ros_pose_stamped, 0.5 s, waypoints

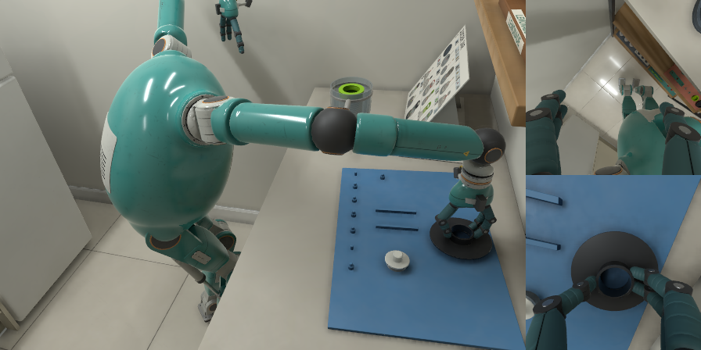R 492 -633 39, -1 0 -100, 94 -33 -1, 43, tips 0 -30 145, 12 30 146, -12 31 146. L 287 236 278, 0 0 -100, 0 -100 0, 126, tips 0 75 145, 12 -74 147, -12 -74 147. Base. Camera -142 -1112 767, 27 75 -60, 91 -40 -9
right_pose: {position: {x: 0.4924, y: -0.6333, z: 0.0394}, orientation: {x: -0.817, y: -0.577, z: 0.003, w: 0.004}}
right_gripper: {position: 0.0435}
right_thumb: {thumb_x: 0.0000, thumb_y: -0.0297, thumb_z: 0.1449}
right_index: {index_x: 0.0115, index_y: 0.0304, index_z: 0.1461}
right_middle: {middle_x: -0.0115, middle_y: 0.0313, middle_z: 0.1460}
left_pose: {position: {x: 0.2872, y: 0.2362, z: 0.2778}, orientation: {x: 1.000, y: 0.000, z: 0.000, w: 0.000}}
left_gripper: {position: 0.1261}
left_thumb: {thumb_x: 0.0000, thumb_y: 0.0751, thumb_z: 0.1454}
left_index: {index_x: 0.0115, index_y: -0.0740, index_z: 0.1465}
left_middle: {middle_x: -0.0115, middle_y: -0.0741, middle_z: 0.1465}
base: {forward: 0.0000, left: 0.0000, turn_left: 0.000}

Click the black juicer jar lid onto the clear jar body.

right_pose: {position: {x: 0.4941, y: -0.6115, z: 0.0892}, orientation: {x: -0.799, y: -0.602, z: 0.003, w: 0.004}}
right_gripper: {position: 0.0286}
right_thumb: {thumb_x: 0.0000, thumb_y: 0.0012, thumb_z: 0.1327}
right_index: {index_x: 0.0115, index_y: 0.0044, index_z: 0.1382}
right_middle: {middle_x: -0.0115, middle_y: 0.0054, middle_z: 0.1381}
base: {forward: -0.0001, left: -0.0001, turn_left: 0.000}
